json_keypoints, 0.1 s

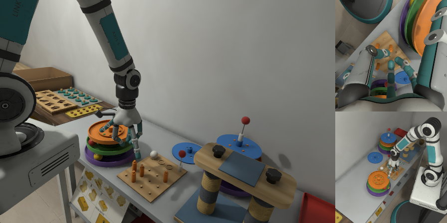R 394 -102 151, 1 1 -100, 94 -35 0, 18, tips 0 -17 145, 111 -37 130, 10 14 145, -10 13 145, -112 -37 130. Base. Camera -172 -459 583, 86 31 -40, 37 -92 9
{"arm": {"points": [393.1, -103.0, 271.0, 376.1, -95.7, 151.0, 411.7, -108.8, 151.1], "thumb": [0.0, -17.4, 144.5], "index": [111.4, -36.5, 130.5], "middle": [9.8, 14.1, 144.9], "ring": [-9.5, 13.3, 145.0], "little": [-112.2, -36.7, 129.6]}, "base": [0.0, 0.0, 0.000]}

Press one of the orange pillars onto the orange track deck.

{"arm": {"points": [369.6, -140.9, 243.2, 349.3, -133.6, 123.1, 390.5, -148.7, 123.2], "thumb": [0.0, -20.4, 146.1], "index": [112.9, -37.0, 129.0], "middle": [12.4, 16.7, 146.5], "ring": [-12.1, 16.3, 146.5], "little": [-112.3, -36.7, 129.5]}}
